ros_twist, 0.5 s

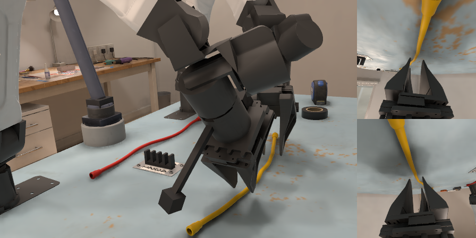R 394 -102 20, 8 62 -78, -99 10 -3, 28. L 391 47 21, 14 -63 -77, 98 18 4, 28. Camera 578 -527 262, -54 79 -28, 83 55 -7

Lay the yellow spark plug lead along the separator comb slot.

right_twist: {linear: {x: 0.000, y: 0.000, z: -0.013}, angular: {x: 0.00, y: 0.00, z: 0.00}}
right_gripper: {position: 0.020}
left_twist: {linear: {x: 0.001, y: -0.001, z: -0.011}, angular: {x: 0.00, y: 0.00, z: 0.00}}
left_gripper: {position: 0.020}
